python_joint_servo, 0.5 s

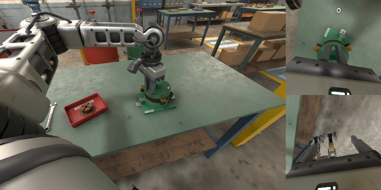R joints 118 58 -95 122 -67 98 -115, 341 -215 1067, 0 0 -100, 0 -100 0, 110. L joints 100 53 -98 107 -85 88 -151, 431 230 961, 1 0 -100, 41 91 0, 20. Torso joints 393. Base. Head 34 43. Camera 109 46 1271, 61 41 -68, 56 -83 0
right.servo_j([2.059, 1.014, -1.652, 2.129, -1.173, 1.716, -2.007])
right.gripper.move(0.110)
left.servo_j([1.739, 0.929, -1.706, 1.868, -1.479, 1.537, -2.636])
left.gripper.move(0.020)
torso.move(0.393)
base.move(0.000, 0.000, 0.000)
head.move(0.595, 0.750)

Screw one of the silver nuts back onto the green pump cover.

right.servo_j([2.056, 1.015, -1.654, 2.131, -1.177, 1.712, -2.007])
left.servo_j([1.759, 0.925, -1.736, 1.868, -1.473, 1.519, -1.494])
torso.move(0.394)
